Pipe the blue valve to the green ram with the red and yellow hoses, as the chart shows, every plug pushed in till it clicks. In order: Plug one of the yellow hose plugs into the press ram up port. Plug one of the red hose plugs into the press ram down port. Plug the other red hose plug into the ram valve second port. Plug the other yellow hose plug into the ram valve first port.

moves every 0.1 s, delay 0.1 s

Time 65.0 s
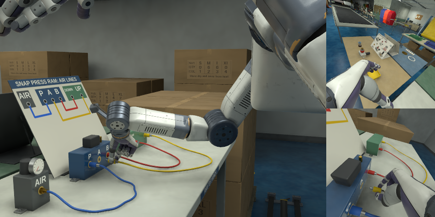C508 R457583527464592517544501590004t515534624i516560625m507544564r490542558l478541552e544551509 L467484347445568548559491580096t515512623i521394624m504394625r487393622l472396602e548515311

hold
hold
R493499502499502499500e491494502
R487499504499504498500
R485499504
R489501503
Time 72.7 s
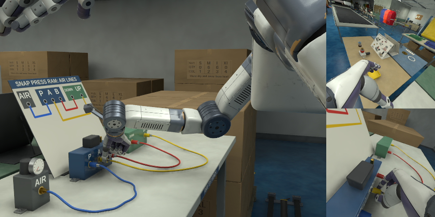C508 R450583531464593512533500594005t515529624i518554625m506544567r490540559l479539553e540546518 L467484347445568548559491580096t515512623i521394624m504394625r487393622l472396602e548515311

R495499498499506498500t505538483i505463477m500501498l500501499
R493499497499505498500t505538482i504463476m500501498r500501499l500501499
R492500497i507462476
R490500498t508537482r500501499l500501499
R488499498r500501499
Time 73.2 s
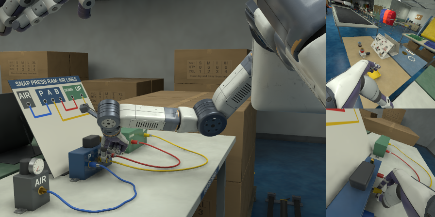C508 R449583530468594513539500592003t512532623i516555626m506545563r490541557l478541552e536544516 L467484347445568548559491580096t515512623i521394624m504394625r487393622l472396602e548515311

R487500498
R485500497t510534484m500500499r499501499
R485500496t508534484i509458475
R485500496
R486500496
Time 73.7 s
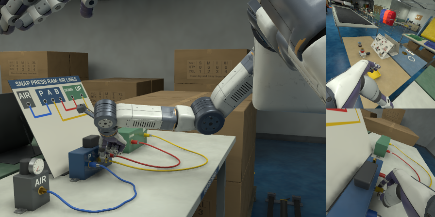C508 R447583530468594514540500592000t509538621i515561627m506545563r490542556l478542551e534542514 L468484347444568548559491580096t515512623i521394624m504394625r487393622l472396602e548515311

R488500496
R492500498
R493500502
R497501503
R500501503
